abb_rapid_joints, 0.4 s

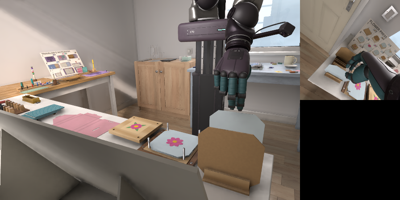R joints -55 57 -30 116 5 -17 42, 484 178 163, 0 0 -100, 100 -5 0, 12, tips 15 34 124, 24 60 126, 6 60 125, -10 40 66, -22 39 59. Torso joints 857. Base. Camera 974 199 331, -83 -46 -31, -46 88 -6
MoveAbsJ [-54.6,57.0,-29.5,115.9,4.7,-16.8,41.6], vmax, fine, tool0;
g_MoveTo 11.7;
Set_thumb [14.8,33.5,124.4];
Set_index [23.9,60.5,125.6];
Set_middle [6.0,59.9,125.2];
Set_ring [-9.7,40.1,65.6];
Set_little [-21.7,39.1,59.2];
Set_torso [857.4];
Set_base [0.0,0.0,0.0];

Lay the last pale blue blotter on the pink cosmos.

MoveAbsJ [-54.5,62.3,-29.0,114.0,4.7,-19.5,44.1], vmax, fine, tool0;
g_MoveTo 11.9;
Set_thumb [14.8,33.2,124.8];
Set_index [24.0,60.7,125.6];
Set_middle [6.0,60.1,125.3];
Set_ring [-9.7,40.1,65.7];
Set_little [-21.5,39.1,59.3];
Set_base [0.0,0.2,0.0];
